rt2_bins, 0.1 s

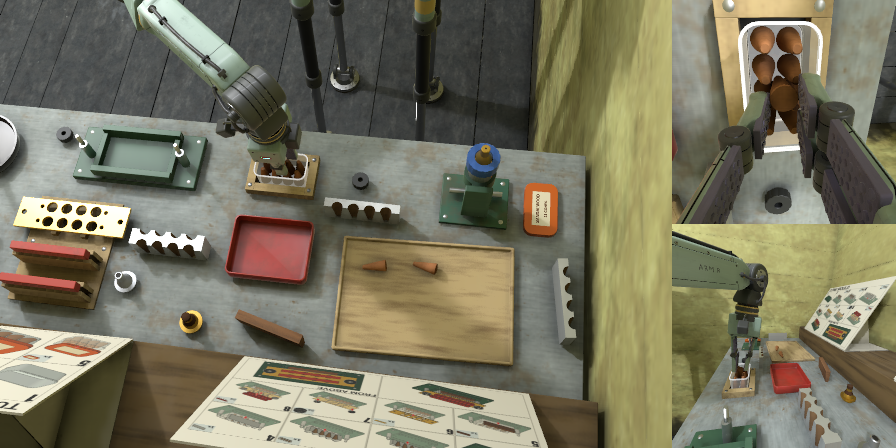R 602 -34 64, -13 -2 -99, -99 -6 13, 19. Camera 1135 264 1130, -37 -15 -92, -21 97 -8

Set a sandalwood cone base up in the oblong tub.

0 128 128 128 128 128 128 219
